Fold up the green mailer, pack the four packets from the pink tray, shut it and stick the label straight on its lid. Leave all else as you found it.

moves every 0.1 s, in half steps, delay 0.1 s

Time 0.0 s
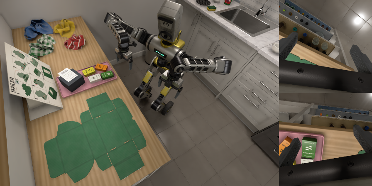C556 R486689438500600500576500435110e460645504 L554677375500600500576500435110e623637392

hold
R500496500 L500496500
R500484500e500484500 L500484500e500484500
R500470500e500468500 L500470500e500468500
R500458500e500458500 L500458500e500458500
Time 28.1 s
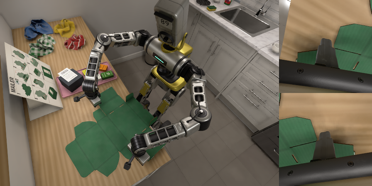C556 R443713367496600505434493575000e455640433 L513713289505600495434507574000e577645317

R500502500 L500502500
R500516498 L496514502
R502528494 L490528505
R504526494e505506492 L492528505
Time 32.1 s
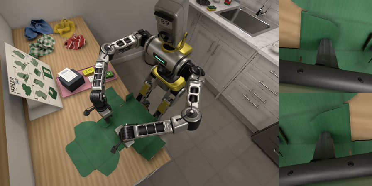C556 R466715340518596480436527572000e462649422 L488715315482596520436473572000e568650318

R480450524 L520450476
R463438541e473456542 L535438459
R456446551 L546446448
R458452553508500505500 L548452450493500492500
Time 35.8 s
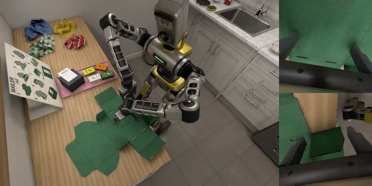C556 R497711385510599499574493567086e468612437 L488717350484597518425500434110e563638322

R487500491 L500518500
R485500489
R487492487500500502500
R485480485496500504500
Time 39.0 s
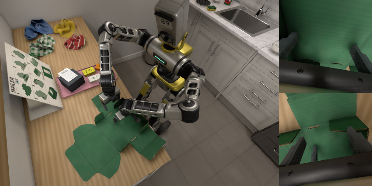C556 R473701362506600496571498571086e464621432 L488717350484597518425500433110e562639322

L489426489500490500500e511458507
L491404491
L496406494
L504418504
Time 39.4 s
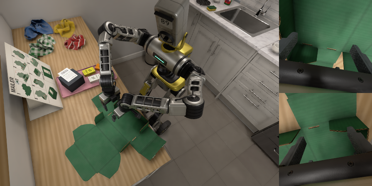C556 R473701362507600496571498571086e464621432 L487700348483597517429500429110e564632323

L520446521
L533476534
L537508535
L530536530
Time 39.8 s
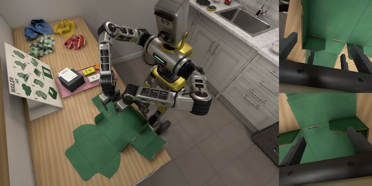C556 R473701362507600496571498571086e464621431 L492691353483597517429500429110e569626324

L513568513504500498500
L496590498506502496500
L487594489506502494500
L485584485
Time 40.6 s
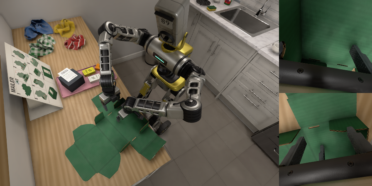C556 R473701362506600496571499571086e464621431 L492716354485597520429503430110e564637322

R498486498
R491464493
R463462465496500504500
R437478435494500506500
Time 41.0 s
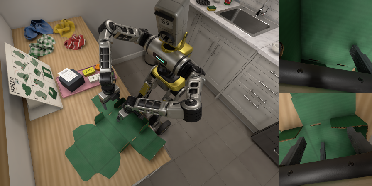C556 R471696361505600495571500571086e465620432 L492717354484597518429501430110e564637322

R424502422494500506500
R426520423494502506500
R448552448
R474582474498500502500e498566478
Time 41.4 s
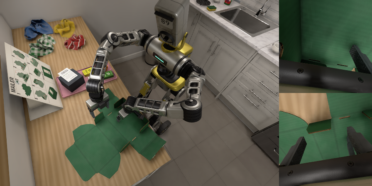C556 R456697345501600491571506570086e468630422 L492717354484597518429501430110e564637322

R489578491
R496552496
R507526508
R517510517
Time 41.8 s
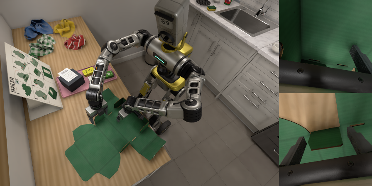C556 R455711344500600491571506570086e468641418 L492717354484597518429501430110e564637322

R515492517500500498500
R515484515504500496500
R521480516508500493500
R526474522509498491500
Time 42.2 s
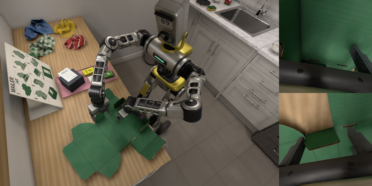C556 R457708347500600490571507570087e466636421 L492717354484597518429501430110e564637322

R530472528511498489500
R532474532511498489500
R535482533513498487500
R537486535513498487500
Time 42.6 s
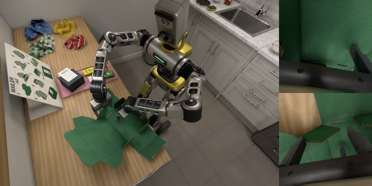C556 R462701352505600495571500571087e465631424 L492717354484597518429501430110e564637322

R537494535511498489500
R537502535509500491500
R534510531508500493500
R530516530
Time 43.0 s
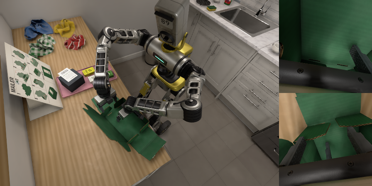C556 R469698359510599500570492571086e464627428 L492717354484597518429501430110e564637322

R524518524
R517518517
R509518509498500504500
R504520504491500511500
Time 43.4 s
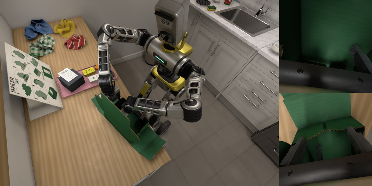C556 R474700363510600500570493571086e462625431 L492717354484597518429501430110e564637322

R502518504492500507500
R502516504 L502514502
L506490504
L512460505503502492500
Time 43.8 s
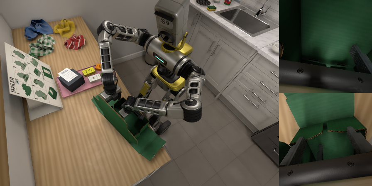C556 R474700363505600494571501571085e462622434 L492717354484597518429502430110e564637322

L514418499495500492500e517450511
R502518502502500500500 L515396489487498493500e519434517
L511412487488498495500e517446517
L507442489492500497500
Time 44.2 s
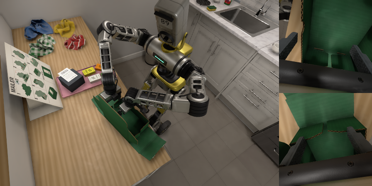C556 R474700363505600494571501571086e462622434 L495699353488598513430501429110e568628324

L504472494496500496500
hold
L500502498
hold
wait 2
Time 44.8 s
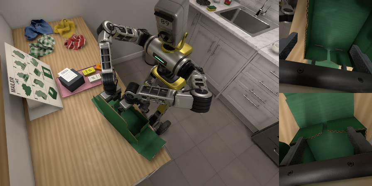C556 R474700363505600494571501571086e463622434 L496693352490599510430500429110e569623325

L498502498
L498504496
hold
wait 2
R502518502502500500490 L519500481498508498460
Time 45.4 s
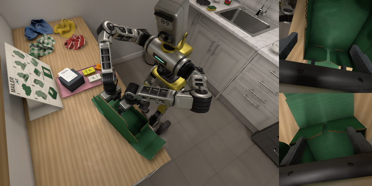C556 R474700363505600494571501571086e463622434 L496694352490599510430500429110e569624325

L539500459496516498460
L561498437494524496460
L578498422492530495484
L584500413492532495500
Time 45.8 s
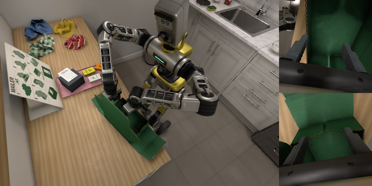C556 R474701363505600495571500571076e463622434 L504694344493599508422499437065e577625323

L584502413492536495500
L582504414492544495500e578520492
L580506412492552495500
L574510412494562496500
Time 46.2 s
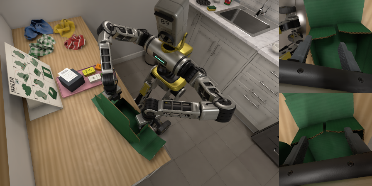C556 R474701363505600495571500571076e463622434 L523694325497600503408499461055e595630319

L570516415496570498500
L560518419498574498500
L552520424498576498500
L549520428498576500500
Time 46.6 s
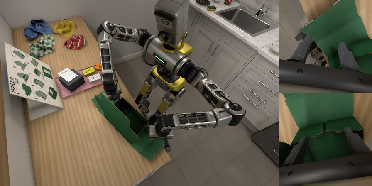C556 R474701363505600495571500571076e463622434 L538696307500600501401499510055e609637319

L547524432498574500500e524516504
L536544441500566498500
L524562452500554498500
L510562471500530500500e498530494
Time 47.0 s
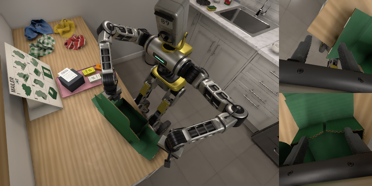C556 R474701363505600495571500571076e463622434 L548703292500600501420500560055e614642320

L495546492502510504500
L477522518515502517500
L461502535528500532500
L453490544535500537500
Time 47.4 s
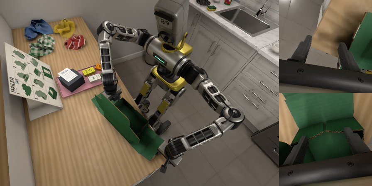C556 R474701363505600495571500571076e463622434 L547712291495600506429493570055e614647319

L446488552535500535500
L455494543524498526500
L466498533515498519500
L464486533516496527500
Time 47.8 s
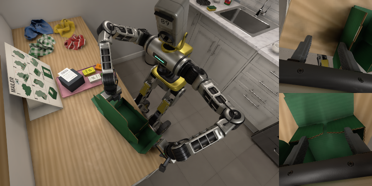C556 R474701363505600494571501571075e463622434 L538710300471592527435460564055e616650319

L459470539521492541500
L451466548521488545500
L444470554515486539500
L442480557500488520500
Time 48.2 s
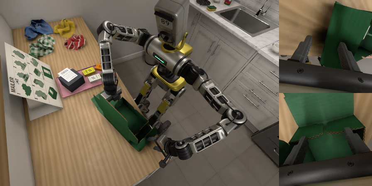C556 R474701363504600494571501571075e463622434 L529705308447576537445436554055e621653322

L446490554482488499500e494484498
L450496550462492479500
L455500543449494464500
L461506537442496454500
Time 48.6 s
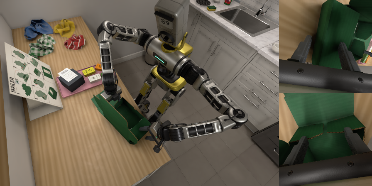C556 R474701363504600494571501571075e463622434 L518701320442578523443441557055e620650321

L466508531444496452500e370424484
L483518511453496465500e397442496
L503530490465498483500
L506534473476498496500
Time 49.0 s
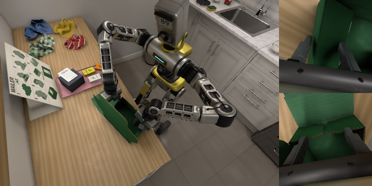C556 R474701363505600494571501571075e463622434 L511703327469594486430487570055e597636318

L495532466480498503500
L487530465482500505500
L488528469486500505500
L491520481492500505500
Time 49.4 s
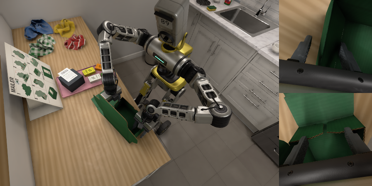C556 R474701363505600494571501571075e463622434 L511709322469591472429498571056e593637317

hold
hold
hold
L498504496498498498460
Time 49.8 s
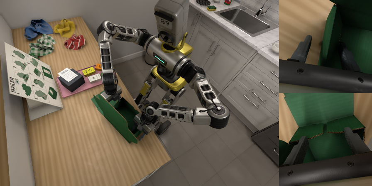C556 R474701363505600494571501571075e463622434 L510712319466588468430499571056e593639317

L496504496498500498460
L498502496500500500471
L496500502
R500516502 L494504504
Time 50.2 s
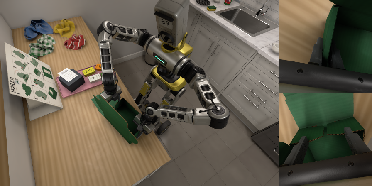C556 R474701363505600495571501571075e463622434 L510712318467588467429500571012e593639316

L494508504
L494520504500500500497
L494534504
L494544506502500498500
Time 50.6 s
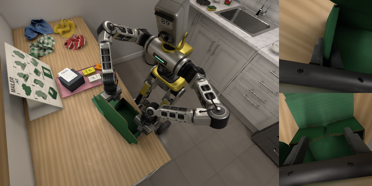C556 R474701363504600494571501571075e463622434 L510712318466588466429500571010e593639316

L496552506
L494554506e489530493
L494550504500502500500e488532495
Le494530494
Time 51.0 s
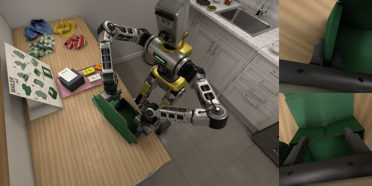C556 R474701363504600494571501571076e462622433 L510714318468589468429500570010e592641316

hold
hold
hold
R503492508502500500479 L494528502
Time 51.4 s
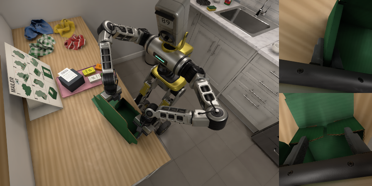C556 R474701363504600494571501570075e462622433 L510715318469590468429500570010e592642316

R501470518502496500500 L496514500
R481460542502474502500 L496510498
R461470565504448506500
R447488574504432506500
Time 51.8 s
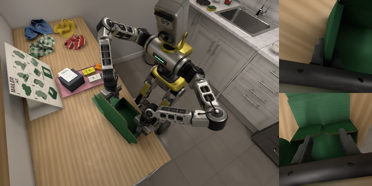C556 R473696368504600496565500576054e461619439 L510715318469590469430500571010e592642316

R445502572504428506500
R443510564502426506500
R442514557502426504500
R441516549502426502500
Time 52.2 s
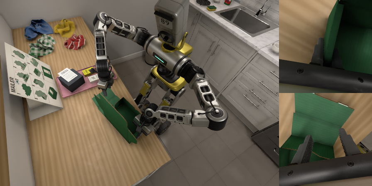C556 R461694384501600499517501598054e454620454 L510715318469590469430500571009e592642316

R443518542502426502500
R443522540500426500500
R443528538500428500500e485528539
R448546530500436500500e488530525
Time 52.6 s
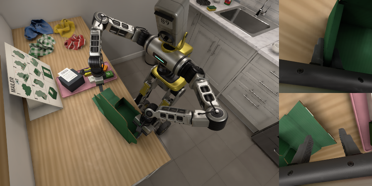C556 R449698394500600500463500593054e448627464 L510715318469590469430500571009e592642316

R459564519500448500500 L498510496e500502500
R475560508500468502500
R494544496498488498500
R518522477485498485500
